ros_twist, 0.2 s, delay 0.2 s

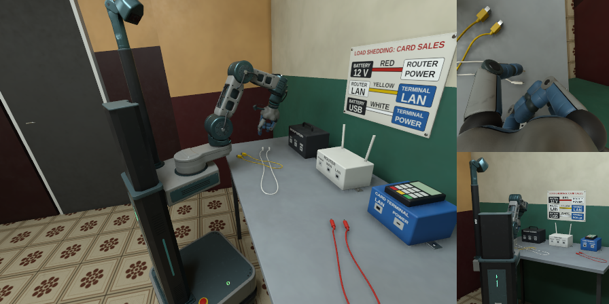R 575 36 115, -12 35 -93, 98 19 -6, 62, tips 0 -39 158, -23 0 97, 0 41 157, 15 0 128. Base. Camera -264 -824 497, 51 77 -39, 81 -58 -10

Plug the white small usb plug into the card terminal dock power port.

twist: {linear: {x: 0.016, y: -0.059, z: -0.066}, angular: {x: 0.56, y: 0.32, z: -0.96}}
gripper: {position: 0.062}
thumb: {thumb_x: 0.000, thumb_y: 0.000, thumb_z: 0.000}
index: {index_x: 0.000, index_y: 0.000, index_z: 0.000}
middle: {middle_x: 0.000, middle_y: 0.000, middle_z: 0.000}
ring: {ring_x: 0.000, ring_y: 0.000, ring_z: 0.000}
cmd_vel: {linear: {x: 0.000, y: 0.000}, angular: {z: 0.00}}
